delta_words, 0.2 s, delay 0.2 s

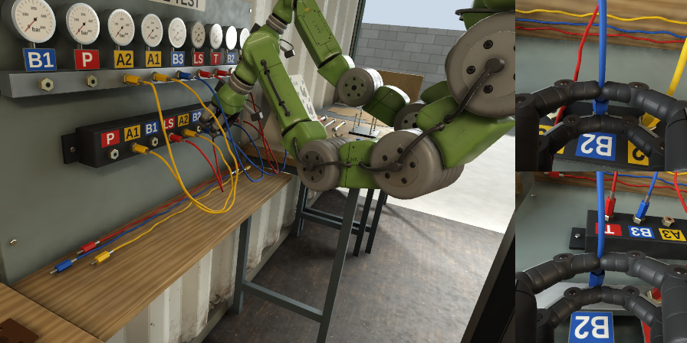R -26 102 1073, -46 88 14, -30 0 -96, 0, tips 18 -7 130, 18 6 131, -18 5 132, -18 -5 133. L -99 241 893, -43 85 31, -44 10 -89, 0, tips 18 7 131, 18 -8 131, -18 -5 132, -18 5 132. Base. Camera 452, 4 36 93, 100 -10 0

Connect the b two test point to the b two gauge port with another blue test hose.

R left 9 up 1 away 4 tipaway 0t500505497i500490494m500487493r500513491 L left 6 up 1 away 4 tipaway 0t500494496i500510494m500513492r500487492 B500500500
